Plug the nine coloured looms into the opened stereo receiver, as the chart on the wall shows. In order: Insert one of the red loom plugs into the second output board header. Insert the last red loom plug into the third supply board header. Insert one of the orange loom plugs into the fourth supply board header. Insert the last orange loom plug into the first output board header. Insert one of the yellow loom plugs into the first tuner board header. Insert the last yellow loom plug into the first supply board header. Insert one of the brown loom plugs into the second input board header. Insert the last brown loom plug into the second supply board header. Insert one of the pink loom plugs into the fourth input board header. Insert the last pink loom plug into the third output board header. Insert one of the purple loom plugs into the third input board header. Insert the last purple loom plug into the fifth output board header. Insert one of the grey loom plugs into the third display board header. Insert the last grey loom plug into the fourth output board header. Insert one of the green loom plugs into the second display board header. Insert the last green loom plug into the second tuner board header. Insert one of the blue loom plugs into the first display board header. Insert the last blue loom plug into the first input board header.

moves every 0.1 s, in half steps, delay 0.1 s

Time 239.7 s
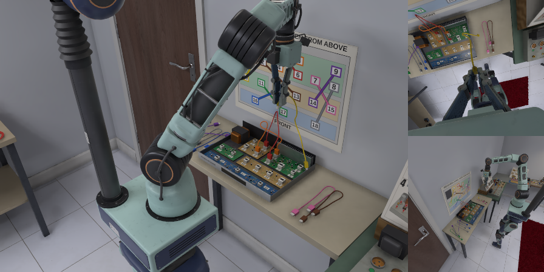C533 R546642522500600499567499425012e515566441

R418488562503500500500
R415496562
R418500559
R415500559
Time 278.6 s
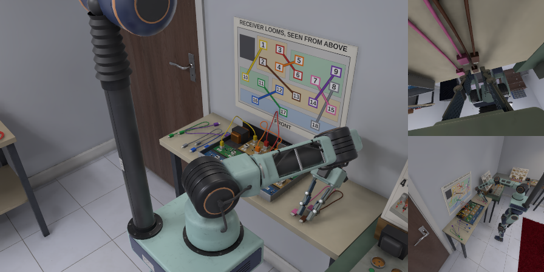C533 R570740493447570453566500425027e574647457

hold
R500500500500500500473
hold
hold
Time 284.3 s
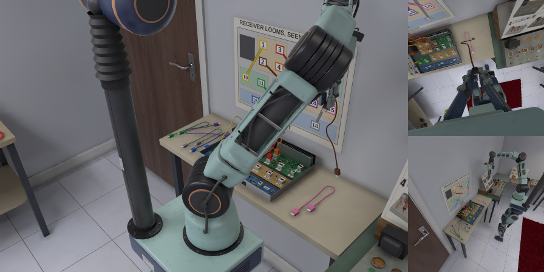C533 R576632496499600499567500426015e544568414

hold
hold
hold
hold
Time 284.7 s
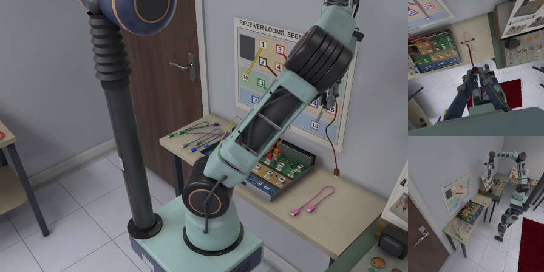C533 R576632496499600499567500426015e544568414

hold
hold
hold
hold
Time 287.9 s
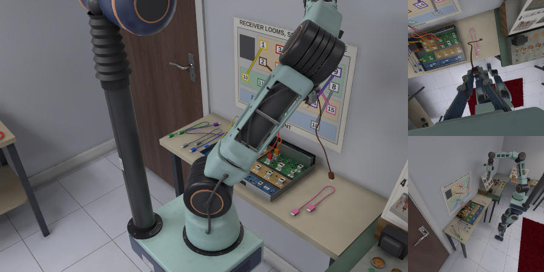C533 R563632505500600499567499426015e542566420

R421500561e489498546
R421498561e489500549
R420500563503500500500e487502552
R421500561e488504553
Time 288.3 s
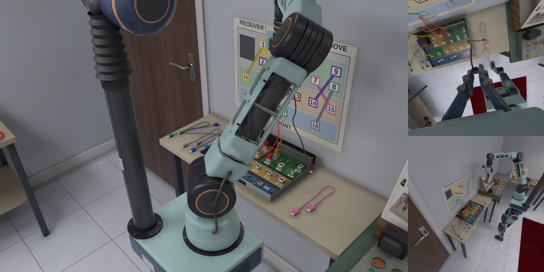C533 R546632519500600499567499426015e540566431

R421500561
R422500560
R421500561
R419500560
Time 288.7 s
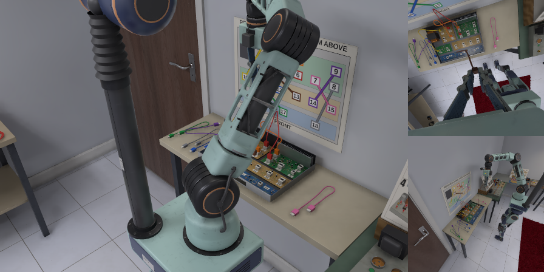C533 R528632532500600499567500426015e537567444

R422500560
R422500560
R421500561
R421500561
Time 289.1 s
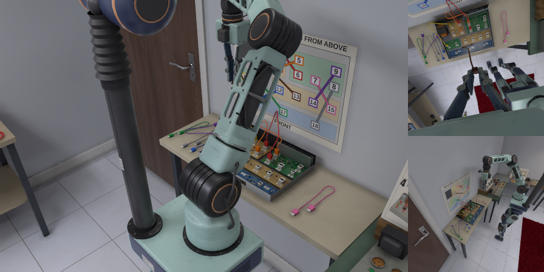C533 R511632545500600499567500426015e531571460

R423500558
R434500551
R450500538
R466500527
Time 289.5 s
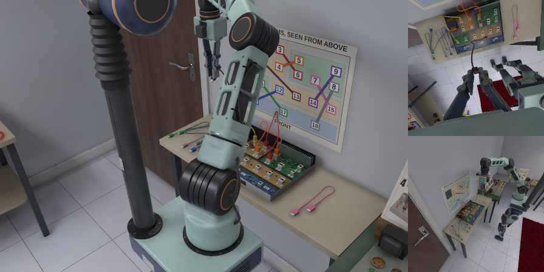C533 R494632557500600499567500426015e521577475

R483500513
R495500504
hold
hold
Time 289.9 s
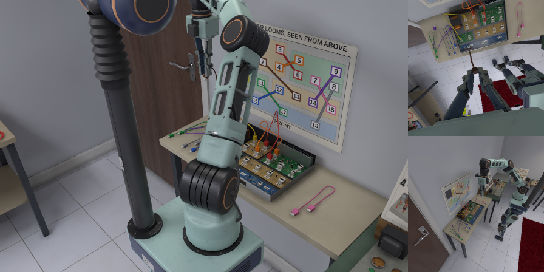C533 R490632561500600500567500426015e518579478

hold
hold
hold
hold
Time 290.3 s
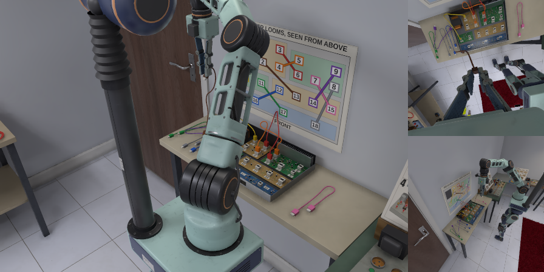C533 R490632561500600500567500426015e518579478

hold
hold
hold
hold
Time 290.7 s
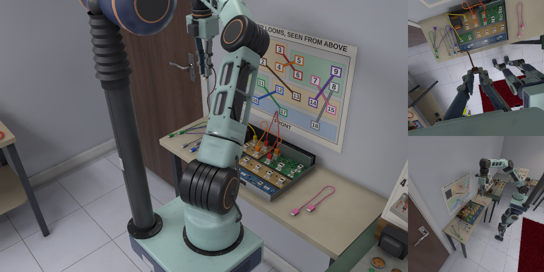C533 R490632561500600500567500426015e518579478

hold
hold
hold
hold
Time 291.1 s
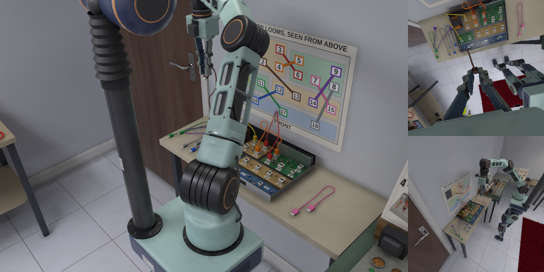C533 R490632561500600500567500426015e518579478

hold
hold
hold
hold
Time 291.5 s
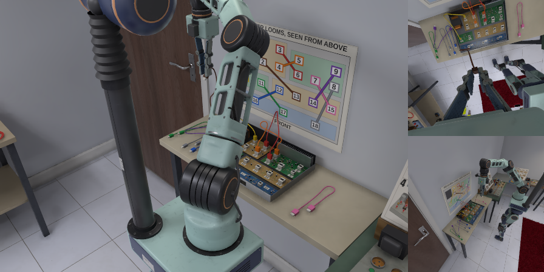C533 R490632561500600500567500426015e518579478

hold
hold
hold
hold
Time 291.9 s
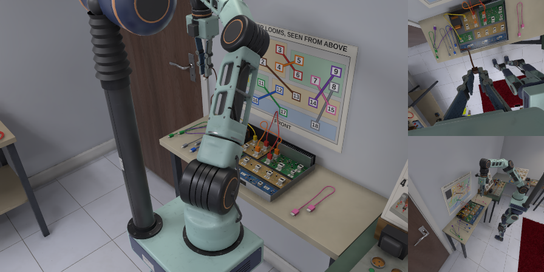C533 R490632561500600500567500426015e518579478

hold
hold
hold
hold
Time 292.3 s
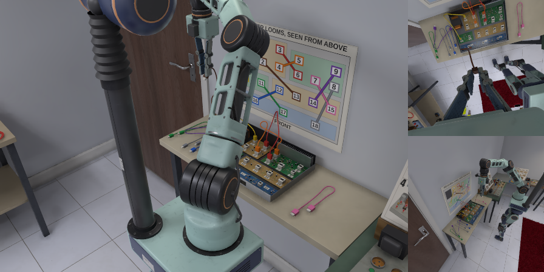C533 R490632561500600500567500426015e518579478

hold
hold
hold
hold
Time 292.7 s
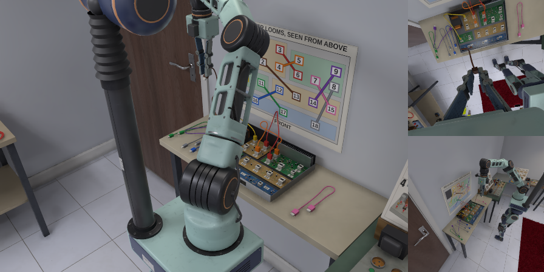C533 R490632561500600500567500426015e518579478

hold
hold
hold
hold
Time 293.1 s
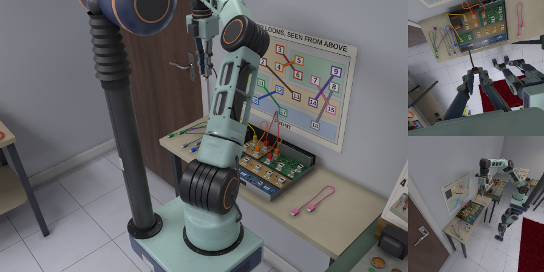C533 R490632561500600500567500426015e518579478

hold
hold
hold
hold
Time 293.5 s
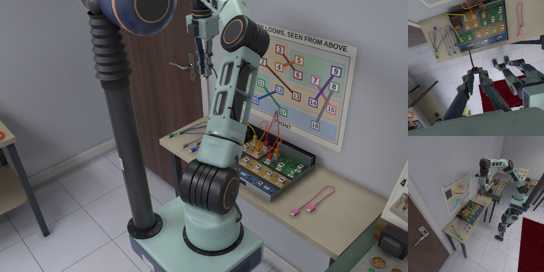C533 R490632561500600500567500426015e518579478

hold
hold
hold
hold
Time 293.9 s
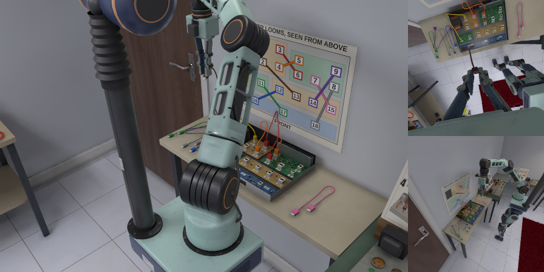C533 R490632561500600500567500426015e518579478

hold
hold
hold
hold
